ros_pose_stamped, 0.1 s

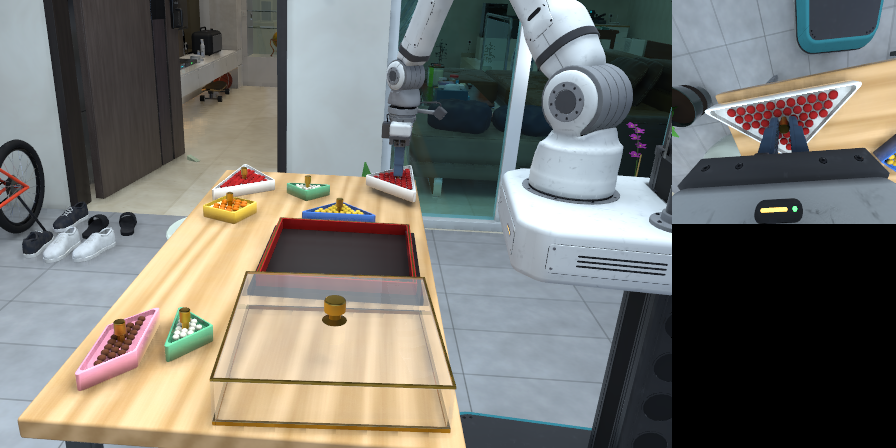R 385 -321 56, 0 0 -100, 0 100 0, 14. Camera 313 1089 460, 14 -92 -36, -99 -17 3
pose: {position: {x: 0.3846, y: -0.3215, z: 0.0557}, orientation: {x: 0.000, y: -1.000, z: 0.001, w: 0.000}}
gripper: {position: 0.0143}

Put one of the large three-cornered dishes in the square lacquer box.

pose: {position: {x: 0.3834, y: -0.2768, z: 0.0735}, orientation: {x: 0.000, y: -1.000, z: 0.002, w: 0.000}}
gripper: {position: 0.0000}
